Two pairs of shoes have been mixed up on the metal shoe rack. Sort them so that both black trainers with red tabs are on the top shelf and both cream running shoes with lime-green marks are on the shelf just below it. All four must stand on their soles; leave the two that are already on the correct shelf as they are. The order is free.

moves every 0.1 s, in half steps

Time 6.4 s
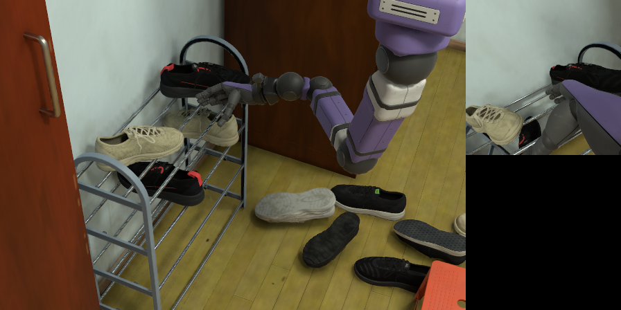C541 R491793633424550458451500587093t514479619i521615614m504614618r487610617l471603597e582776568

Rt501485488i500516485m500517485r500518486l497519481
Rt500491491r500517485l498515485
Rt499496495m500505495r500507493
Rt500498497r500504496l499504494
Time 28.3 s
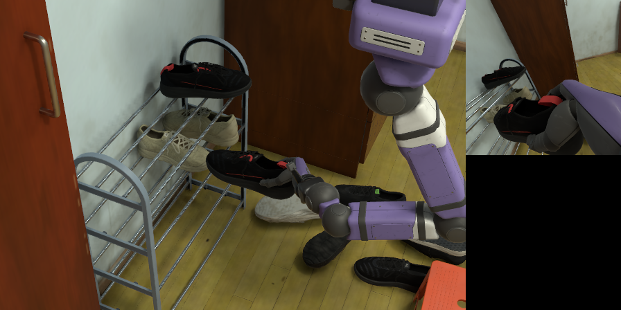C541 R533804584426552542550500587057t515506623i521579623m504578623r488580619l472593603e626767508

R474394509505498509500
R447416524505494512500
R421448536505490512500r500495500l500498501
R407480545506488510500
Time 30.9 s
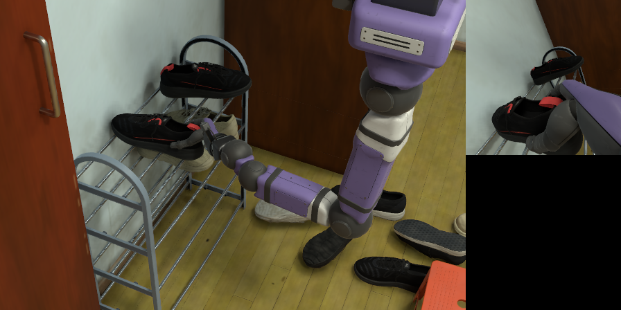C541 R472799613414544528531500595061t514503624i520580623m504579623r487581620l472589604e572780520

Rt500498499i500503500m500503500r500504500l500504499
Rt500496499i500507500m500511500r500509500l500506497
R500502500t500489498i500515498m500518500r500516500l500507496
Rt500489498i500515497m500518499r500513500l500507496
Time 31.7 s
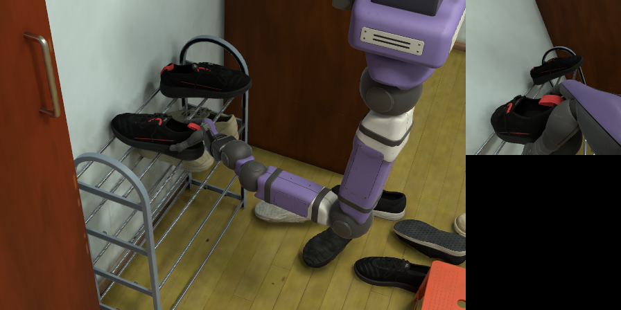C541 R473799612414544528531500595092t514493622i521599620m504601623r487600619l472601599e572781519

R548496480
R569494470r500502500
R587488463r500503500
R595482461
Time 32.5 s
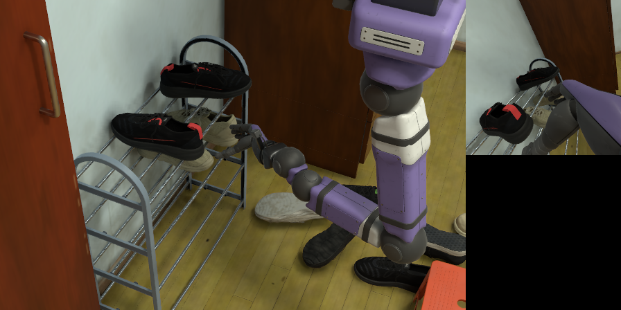C541 R503793599415544528531500595093t514490622i521603619m504605623r487606620l472601598e599777498

R557484475
R538488483
R523494490
R510498497
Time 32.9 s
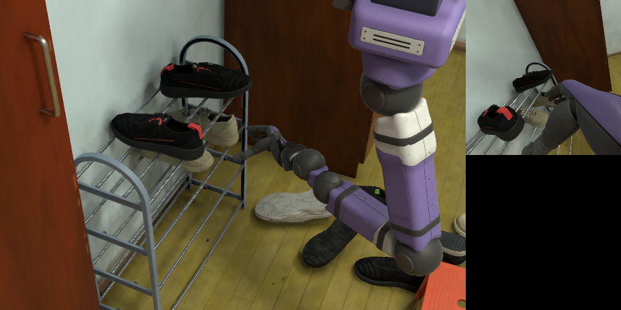C541 R515790594414544528531500595093t514490622i521603619m504605623r487606620l472601598e602773488

hold
hold
hold
hold
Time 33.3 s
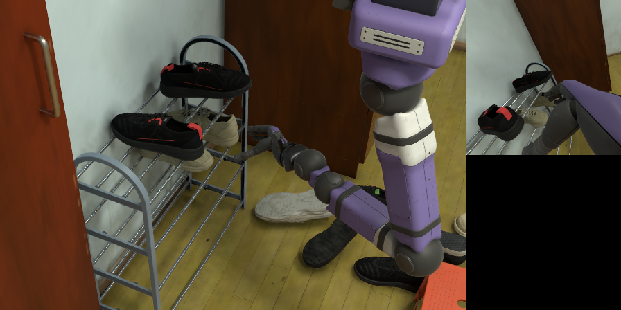C541 R515790594414544528531500595093t514490622i521603619m504605623r487606620l472601598e602773487

hold
hold
hold
hold
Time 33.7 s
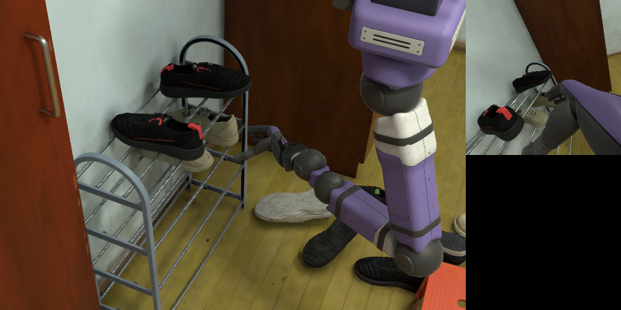C541 R515790594414544528531500595093t514490622i521603619m504605623r487606620l472601598e602773487

done
